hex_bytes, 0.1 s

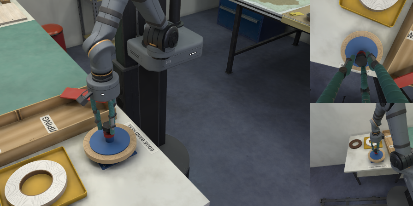R -160 713 805, 0 100 -1, -100 0 -6, 42. Base. Camera 833, 0 61 80, 100 0 0

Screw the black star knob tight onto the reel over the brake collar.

800800800800800800C80800800800
